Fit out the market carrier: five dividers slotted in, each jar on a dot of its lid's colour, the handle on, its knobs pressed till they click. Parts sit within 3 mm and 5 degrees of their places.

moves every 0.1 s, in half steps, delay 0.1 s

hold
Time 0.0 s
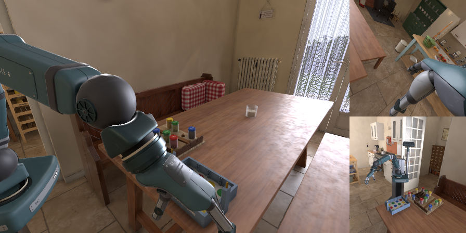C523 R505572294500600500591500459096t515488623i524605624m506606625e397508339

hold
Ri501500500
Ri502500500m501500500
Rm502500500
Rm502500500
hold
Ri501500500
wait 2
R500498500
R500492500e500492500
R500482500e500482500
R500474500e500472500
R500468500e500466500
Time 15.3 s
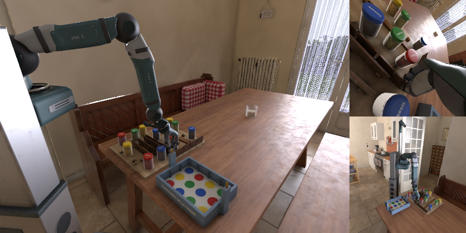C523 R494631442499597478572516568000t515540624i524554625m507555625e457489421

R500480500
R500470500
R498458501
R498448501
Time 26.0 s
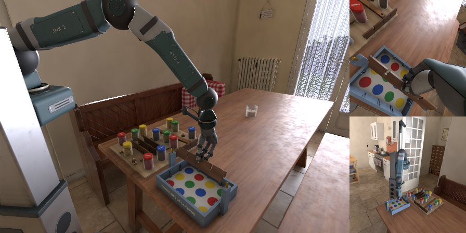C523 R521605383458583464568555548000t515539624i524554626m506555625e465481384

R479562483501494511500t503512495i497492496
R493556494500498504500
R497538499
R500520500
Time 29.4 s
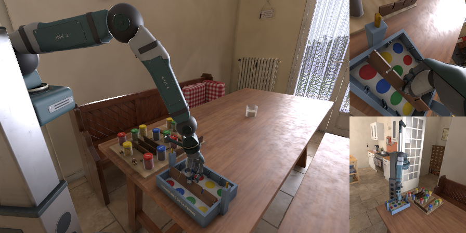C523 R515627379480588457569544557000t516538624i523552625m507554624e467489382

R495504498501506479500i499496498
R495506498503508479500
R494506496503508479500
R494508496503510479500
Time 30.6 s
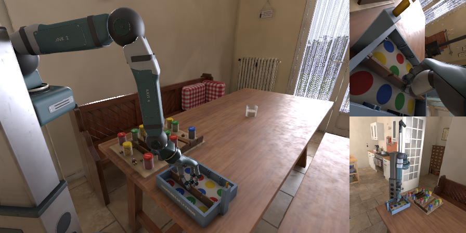C523 R513631378512594467590503543000t513538624i523551624m507555625e468493380

hold
R499510498
hold
hold
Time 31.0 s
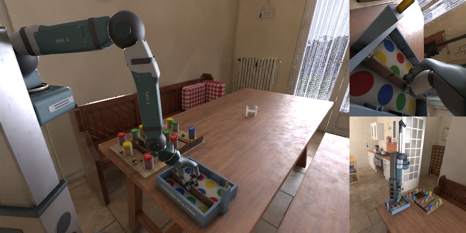C523 R513632378513593467591502542000t513538624i524551624m507555625e468494380

R500500500500500500500
hold
hold
hold
R500500500t507514496
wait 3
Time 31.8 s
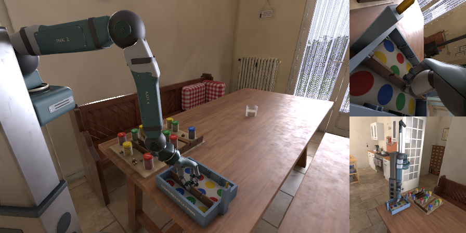C523 R513632378514593467591502542000t514538624i524551624m507555625e468494380

Rt505510497i499498499m499495498
Rt502503499i500499500m500498499
Rt500499500i500501500m500501500
Rt500497500i500503500m500503500
Rt501495500i501507500m500506500
Rt502493499i500509500m500508500
Rt502495500m500504500
Rt501498500i500505501
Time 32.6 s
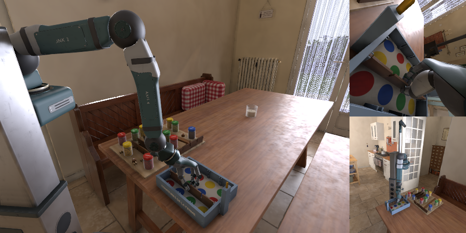C523 R513632378513593467591502542011t514533624i524557625m507561625e468494380

R500498500i500502501
R500490500
R500478500501500502500
R501452502
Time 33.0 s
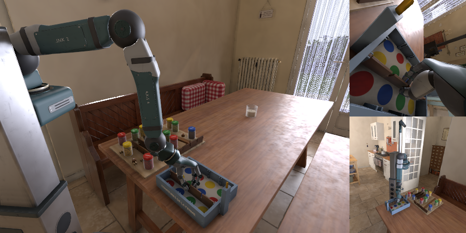C523 R513631378513593467591502542016t515531624i524562625m507563625e468493380

R504436509504504505500t500499500i500501500m500501500
R512440525513512509500
R520460542522520514500
R522480551526526517500
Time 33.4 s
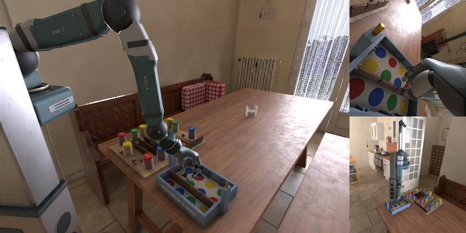C523 R514620381509595471592503539017t515531624i524563625m507563625e465482382

R524492555524526518500
R520498557522526518500
R518498558522528518500
R517498559520530519500
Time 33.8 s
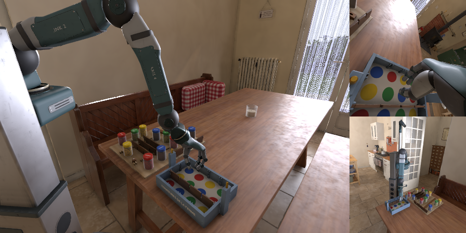C523 R518618392493599488597510522018t515530624i524563626m507564625e464480387

R517500560520530519500
R516500561517530518500
R513500565516530519500
R511500566514530520500
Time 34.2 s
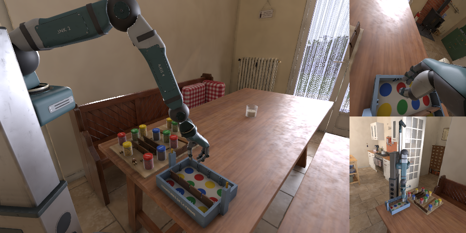C523 R521618405478597505598522503018t515530624i524563626m507564625e464482393

R509500566512532521500
R507498565511532519500
R505500566509532520500
R502500570507532519500
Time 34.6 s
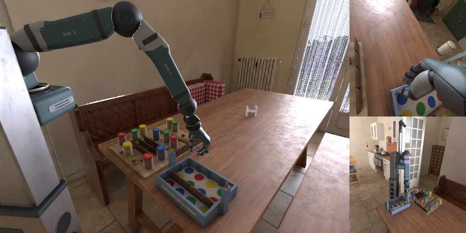C523 R522617419467592520592536484018t515530624i524563626m507564625e464486399

R500500571505534520500
R498500572505534520500
R497500572502534519500
R495500573500534518500
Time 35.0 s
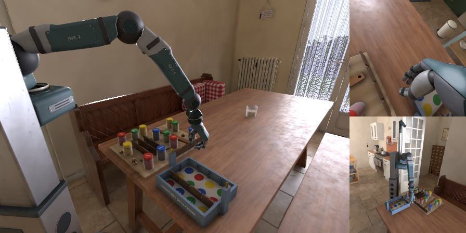C523 R522617435460586533579550465018t515530624i524563626m507564625e464491407

R492500572498534519500
R491500566497530517500
R492502553497524512500
R496512533497516508500
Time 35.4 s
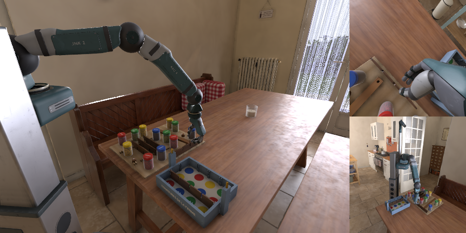C523 R521617450458581541561559447018t515530624i524563626m507564625e462498415

R498520514
R498518505
R499510503
R500504500
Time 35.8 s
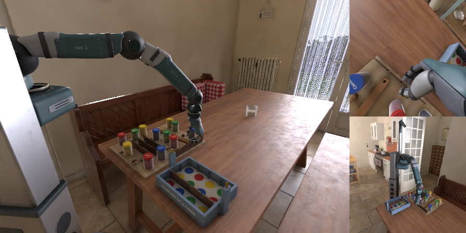C523 R520620454458580543555560442018t515530624i524563626m507564625e461504417

hold
R502502499
hold
hold
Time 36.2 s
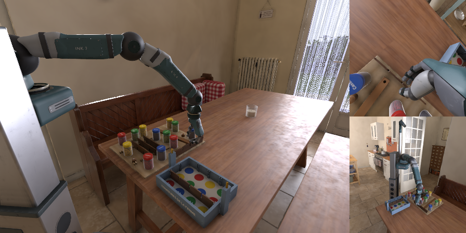C523 R520621454458580543555560443018t515530624i524563626m507564625e462505417

hold
R498508501
R498516501500502500500
R499530498
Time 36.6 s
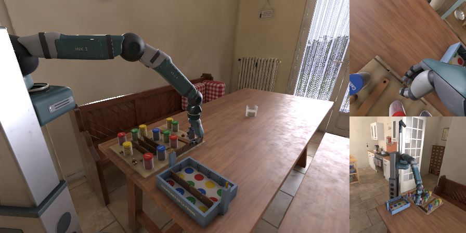C523 R520622454458580543555560443018t515530624i524563626m507564625e462505417

R499538498
R499538498
R500530500
R500522500
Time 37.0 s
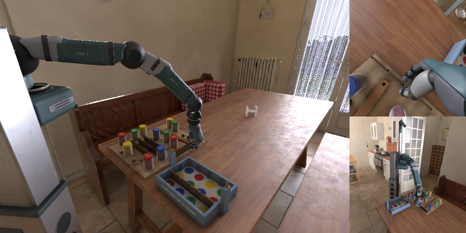C523 R520629454458580543555560442018t515530624i524563626m507564625e462512417

R500516500
R505510496
R509504491t500506500i500494500m500496500
R510502489
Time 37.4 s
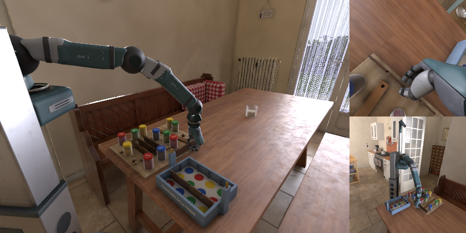C523 R521632454459580544555560442018t515530624i524563626m507564625e461516417

R508502489i500494500m500496500
R509502491t500505500i500494500m500495500
R507502492t500505500i500494500m500495500
R504500494t500505500i500494500m500495500
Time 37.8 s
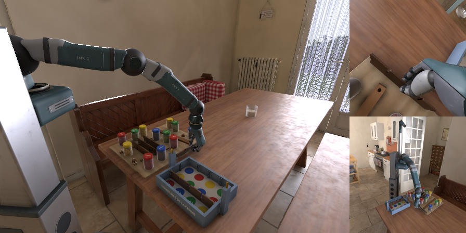C523 R522633452458580544555560442005t515537625i524556626m507558625e462518415

Rt500501500i499498499m500495500
Rt500503499i499496499m500499500
Rt501509497i498495498m499498498
Rt501515495i498493497m499497497
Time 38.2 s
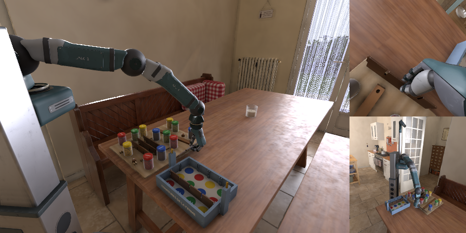C523 R523632451458580544555560442002t515537625i524553626m507555626e462518415

Rt502516494i498492497m499495497
R500498500t502515495m500494497
R500488500
R502476499
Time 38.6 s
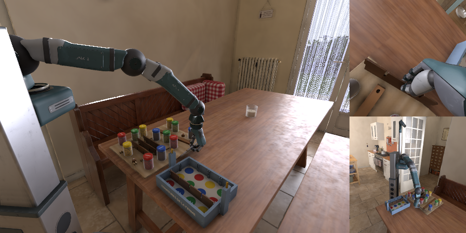C523 R523632451458580544555560442000t515539624i524553626m506555625e462518415

R502454495500496500500
R503442488500492500500
R509450472501480502500
R512472455499470503500
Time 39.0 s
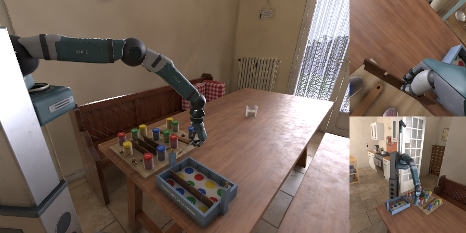C523 R523623449457580542558560444000t515539624i524553626m507555625e463509414

R516488444499464503500
R516492444499462503500
R511494444499462503500
R510494447499462503500
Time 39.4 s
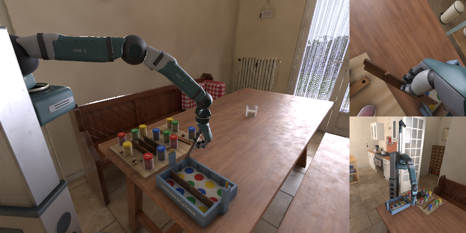C523 R526620438446579529569561461000t515539624i524553626m507555625e465507409

R510494447499462503500
R508494447501464502500
R504494447501464502500
R504494447502462504500
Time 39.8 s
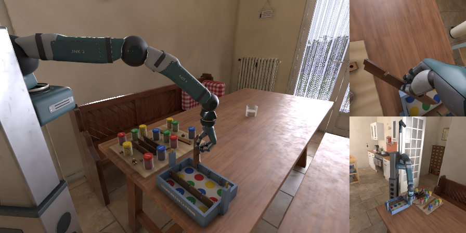C523 R528619426439578514576562481000t515539624i524553626m507555625e467508403

R502494448502462504500
R502496448502462504500
R501494451502462504500
R498494450502464504500
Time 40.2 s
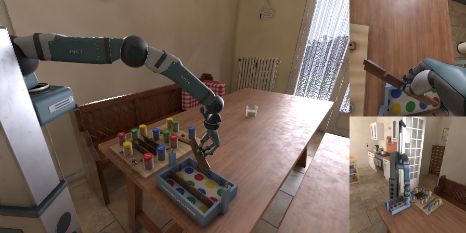C523 R528617414436577497577564503000t515539624i524553626m507555625e468508398

R497494451501464502500
R497494451503462501500
R497494451504462503500
R495494452502462504500
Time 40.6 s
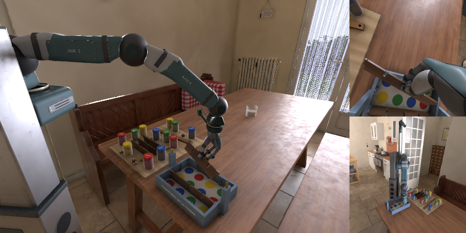C523 R528616403438576481572565524000t515539624i524553626m507555625e469507393

R493494452504464503500
R491494453504464503500
R491496458504468503500
R494498468503474501500
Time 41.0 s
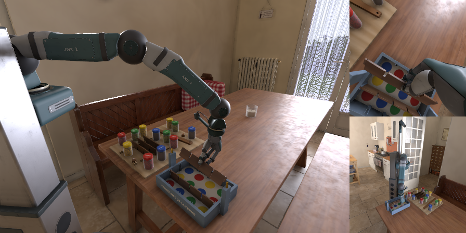C523 R526615392443575467562566543000t515539624i524553626m507555625e469505389

R495506480501484502500
R498514490501492502500
R498516496
R500510500
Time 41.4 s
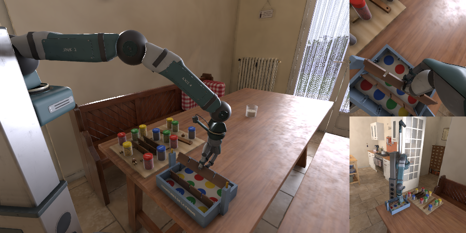C523 R526617388446575462556566550000t515539624i524553626m507555625e469505387

R500506500
hold
hold
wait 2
R498500501500502496500
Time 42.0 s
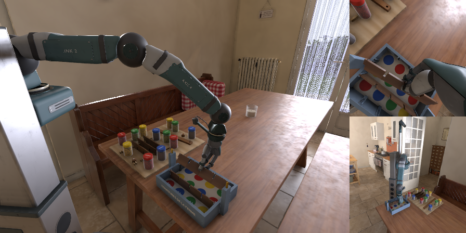C523 R526618388446575462556566550000t515539624i524553626m507555625e469507387

R497500499499504494500
R499500498500506491500
R499500498499508489500
R499500498501510488500
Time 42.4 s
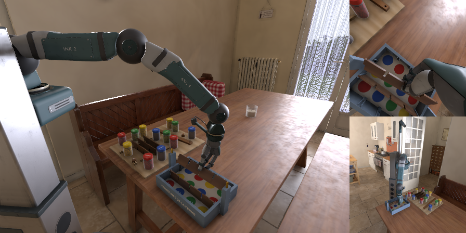C523 R526618388448577463560564549000t515539624i524553626m507555625e469504386

R499500498501510488500t503514495
R499500498500508491500
R497500499501506493500
R497502499500504496500
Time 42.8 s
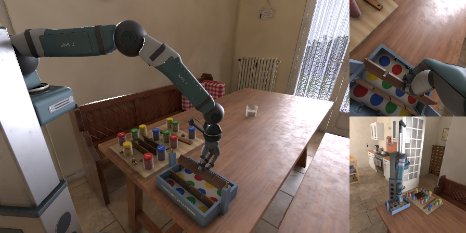C523 R526619388452581467568558544000t515539624i524553626m507555625e469499386

R498506501
hold
hold
R500500500
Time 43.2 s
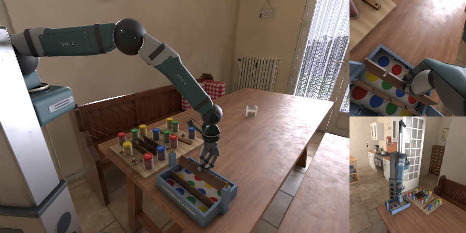C523 R525619388453582468570557543000t515539624i524553626m507555625e469498386

hold
hold
R502506499501500502500
R502510499500500504500
R502512499
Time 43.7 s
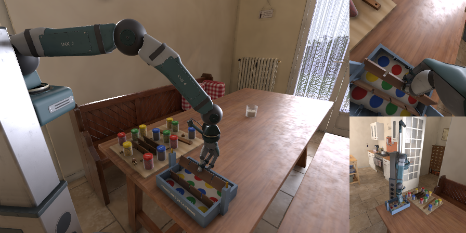C523 R526620388453582468570557543000t515539624i524553626m507555625e469499386

R502510499
R500514500
R500518500
R500518500
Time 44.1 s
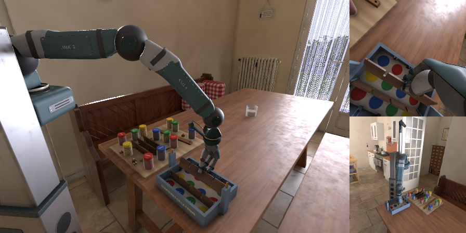C523 R526623388451581468569559543000t515539624i524553626m507555625e469502386

R498516501
R498510501
R497508504
R495504504
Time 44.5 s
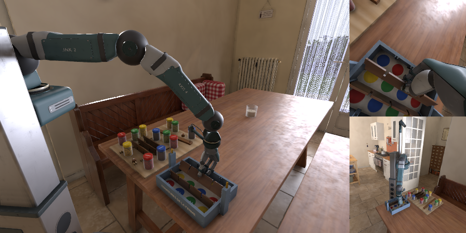C523 R526626388451581468569559543000t515539624i524553626m507555625e469505386

R496502506
R500502504
R502504504
R503504501
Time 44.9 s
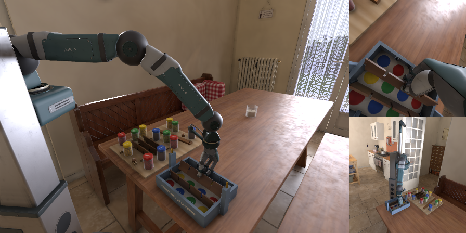C523 R525627389452581468569558543000t515539624i524553626m507555625e469506386

R504502500499498498500
R504502500500494491500
R503500501500492482500
R499500503501490473500
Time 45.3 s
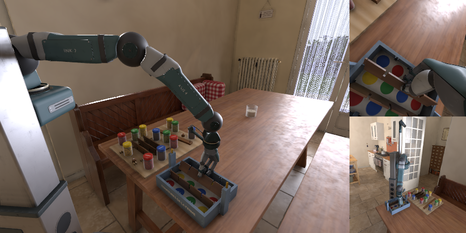C523 R526627389454582467569557545000t515539625i524552626m507555625e469506386

R495500503501490469500
R494500501502494471500
R496502500501498475500i498495498m499496498
R496502500501500478500
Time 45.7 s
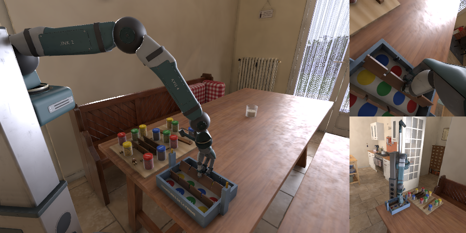C523 R526627389473590465576542549000t515538625i524551626m507554624e468496387

R495504498501500478500
R494506496502502472500
R494508496503506470500
R493510494506508471500
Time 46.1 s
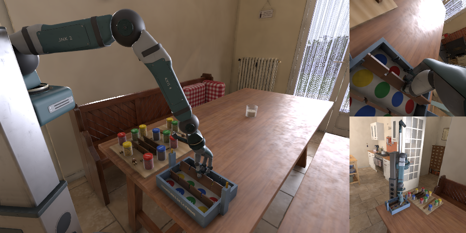C523 R525627389488593466582528549000t514538625i523551625m506555625e468492387

R493512494505508473500
R496514495505508478500
R496514495506508480500
R496516495504506485500t504513496i500496499
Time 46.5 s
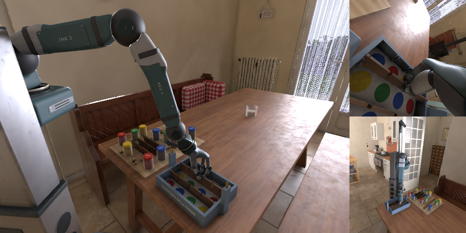C523 R525629388504595470589510545000t514538625i523551626m506556625e468492386

R496516497503504488500t504512496i500497499
R498514496t504513495i499496498
R499514498t505514495m500493497
Rt505515495i499495498
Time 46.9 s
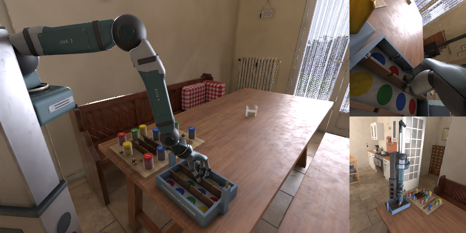C523 R524631388512595472591501542000t514539624i524551626m506556625e468496386

Rm499492497
R499508498
Ri498496499
R500500500500500500500
